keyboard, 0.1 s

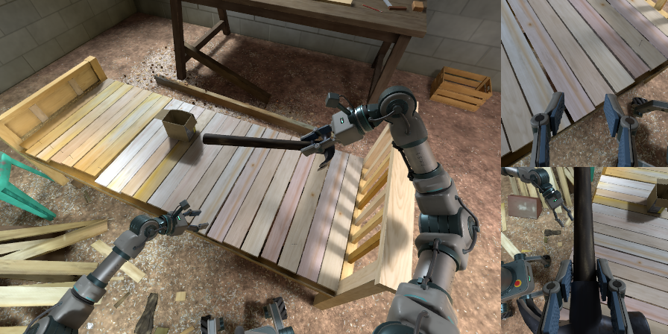R 156 482 414, -72 69 6, 8 0 100, 30. L -186 839 350, 62 67 41, 55 0 -84, 50. Base. Head -13 54. Camera 1528, 0 82 58, 100 0 0

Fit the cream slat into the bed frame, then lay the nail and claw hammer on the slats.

R> a1 x30 B 1 2 0.6
